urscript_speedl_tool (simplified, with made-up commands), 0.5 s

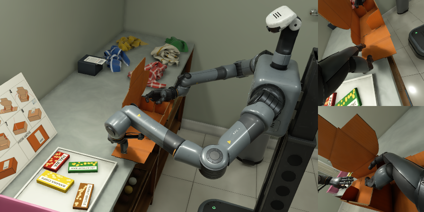R 66 851 1470, -25 8 -96, -96 13 26, 67, tips 21 31 121, 26 77 124, 6 153 101, -23 150 90. L -60 894 1079, 1 99 -16, 3 -16 -99, 55, tips 35 -77 99, 34 -144 95, 6 -153 102, -22 -144 97. Base. Camera 1723, 5 51 86, 99 -11 0

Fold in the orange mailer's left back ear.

right: speedl(in_tool([0.000, 0.000, 0.000, 0.00, 0.00, 0.00]), a=5)
right: rq_move(68)
right: set_thumb([-0.007, 0.000, 0.000])
right: set_index([0.000, 0.000, 0.000])
right: set_middle([0.000, 0.000, 0.000])
right: set_ring([0.002, -0.009, 0.011])
left: speedl(in_tool([-0.122, -0.076, -0.007, 0.00, 0.00, -0.02]), a=5)
left: rq_move(110)
left: set_thumb([0.000, 0.000, 0.000])
left: set_index([0.000, 0.002, 0.000])
left: set_middle([0.000, 0.000, 0.000])
left: set_ring([0.000, 0.000, 0.000])
set_base([0.000, 0.000, 0.000])
